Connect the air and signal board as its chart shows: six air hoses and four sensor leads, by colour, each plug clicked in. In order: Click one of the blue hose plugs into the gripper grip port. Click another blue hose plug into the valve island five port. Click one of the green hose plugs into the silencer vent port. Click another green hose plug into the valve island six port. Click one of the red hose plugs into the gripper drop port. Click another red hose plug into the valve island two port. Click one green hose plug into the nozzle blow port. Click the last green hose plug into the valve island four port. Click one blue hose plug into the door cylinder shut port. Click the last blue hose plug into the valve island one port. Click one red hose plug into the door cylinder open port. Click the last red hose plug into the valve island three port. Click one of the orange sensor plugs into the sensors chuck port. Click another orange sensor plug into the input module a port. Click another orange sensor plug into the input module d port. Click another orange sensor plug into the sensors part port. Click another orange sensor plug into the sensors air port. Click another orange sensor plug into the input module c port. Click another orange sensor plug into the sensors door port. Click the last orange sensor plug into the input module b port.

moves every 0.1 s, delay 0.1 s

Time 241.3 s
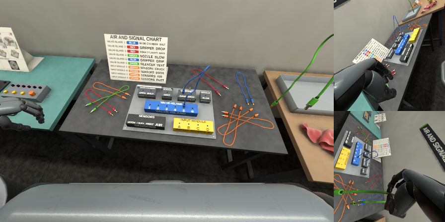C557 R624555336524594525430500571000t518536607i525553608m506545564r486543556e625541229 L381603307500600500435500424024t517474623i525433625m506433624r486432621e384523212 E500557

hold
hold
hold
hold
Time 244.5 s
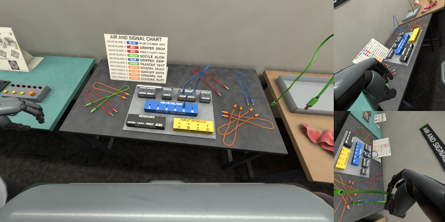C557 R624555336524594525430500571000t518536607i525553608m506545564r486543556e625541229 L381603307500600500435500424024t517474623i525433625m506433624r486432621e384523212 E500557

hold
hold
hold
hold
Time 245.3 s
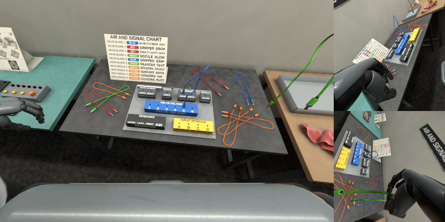C557 R624555336524594525430500571000t518536607i525553608m506545564r486543556e625541229 L381603307500600500435500424024t517474623i525433625m506433624r486432621e384523212 E500557

hold
hold
hold
hold
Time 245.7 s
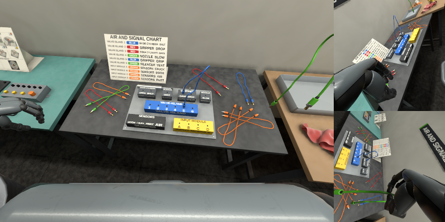C557 R624555336524594525430500571000t518536607i525553608m506545564r486543556e625541229 L381603307500600500435500424024t517474623i525433625m506433624r486432621e384523212 E500557

hold
hold
hold
hold
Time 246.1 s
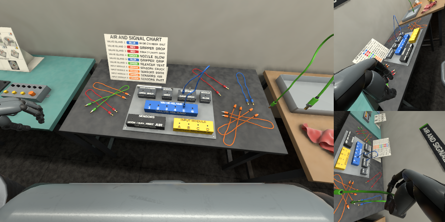C557 R624555336524594525430500571000t518536607i525553608m506545564r486543556e625541229 L381603307500600500435500424024t517474623i525433625m506433624r486432621e384523212 E500557

hold
hold
hold
hold
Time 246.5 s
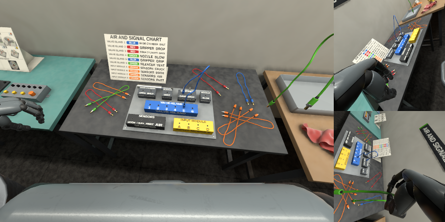C557 R624555336524594525430500571000t518536607i525553608m506545564r486543556e625541229 L381603307500600500435500424024t517474623i525433625m506433624r486432621e384523212 E500557

hold
hold
hold
hold
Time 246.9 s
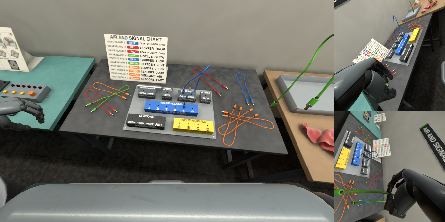C557 R624555336524594525430500571000t518536607i525553608m506545564r486543556e625541229 L381603307500600500435500424024t517474623i525433625m506433624r486432621e384523212 E500557

hold
hold
hold
hold
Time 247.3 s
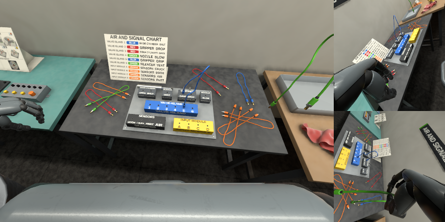C557 R624555336524594525430500571000t518536607i525553608m506545564r486543556e625541229 L381603307500600500435500424024t517474623i525433625m506433624r486432621e384523212 E500557

hold
hold
hold
hold
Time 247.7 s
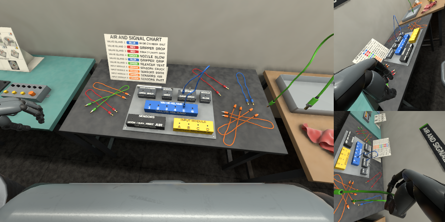C557 R624555336524594525430500571000t518536607i525553608m506545564r486543556e625541229 L381603307500600500435500424024t517474623i525433625m506433624r486432621e384523212 E500557

hold
hold
hold
hold
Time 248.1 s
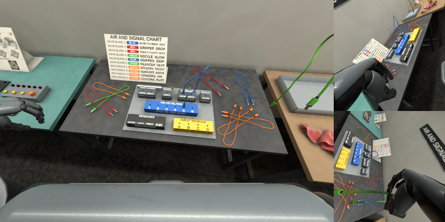C557 R624555336524594525430500571000t518536607i525553608m506545564r486543556e625541229 L381603307500600500435500424024t517474623i525433625m506433624r486432621e384523212 E500557

hold
hold
hold
hold
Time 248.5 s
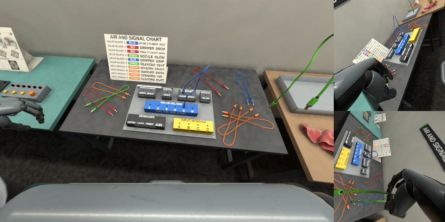C557 R624555336524594525430500571000t518536607i525553608m506545564r486543556e625541229 L381603307500600500435500424024t517474623i525433625m506433624r486432621e384523212 E500557

hold
hold
hold
hold
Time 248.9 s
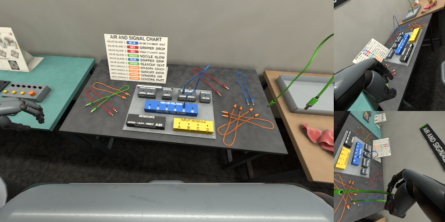C557 R624555336524594525430500571000t518536607i525553608m506545564r486543556e625541229 L381603307500600500435500424024t517474623i525433625m506433624r486432621e384523212 E500557

hold
hold
hold
hold
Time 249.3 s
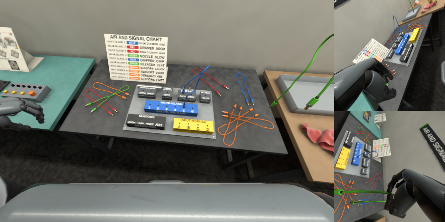C557 R624555336524594525430500571000t518536607i525553608m506545564r486543556e625541229 L381603307500600500435500424024t517474623i525433625m506433624r486432621e384523212 E500557

hold
hold
hold
hold
